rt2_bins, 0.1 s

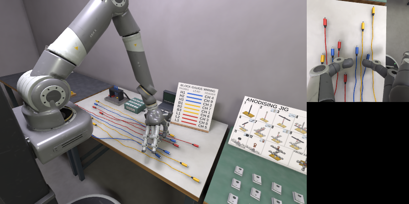R 455 -215 83, -1 -43 -90, -100 -8 5, 22, tips 0 -24 158, 30 125 157, 0 21 160, -30 125 157. Camera -100 -551 667, 70 52 -49, 61 -79 4

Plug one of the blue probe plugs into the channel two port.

0 128 124 121 117 130 128 218 128 128 128 128 128 128 128 128 128 128 128 128
